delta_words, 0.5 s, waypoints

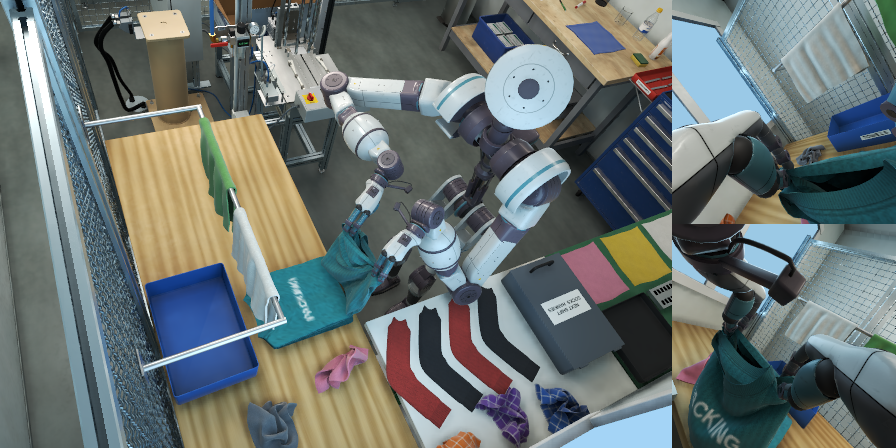R 329 1365 897, -27 88 -39, -50 -48 -72, 2, tips 26 64 150, 29 87 154, 6 85 153. L 400 1347 719, -28 87 -40, 50 49 72, 0, tips 15 -46 153, 31 -62 154, 4 -63 156. Base. Camera 1669, 16 82 55, 98 -19 0

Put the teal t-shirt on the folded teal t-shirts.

R up 4 tipaway 0 close 2t499521489i501481495m500495498 L right 1 up 4 tipaway 0 open 1t509467487i498519491m503513493 B500500500
